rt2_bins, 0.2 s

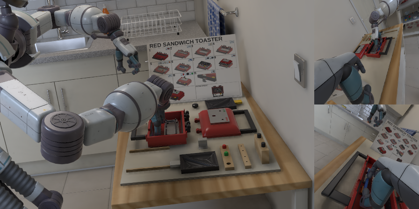R 637 -41 37, -4 4 -100, 4 100 3, 22, tips 24 29 134, 25 86 135, 9 56 80. L 515 314 179, 0 0 -100, -75 66 0, 28, tips 24 -25 134, 24 -92 136, 9 -54 92. Base. Camera 740 -1639 754, -6 93 -35, 99 2 -11

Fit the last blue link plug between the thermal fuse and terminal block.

0 128 128 128 128 128 128 241 127 119 131 127 136 132 128 128 128 128 128 128 128 128 128 195 128 128 128 128 128 128 128 128 128 128 128 128
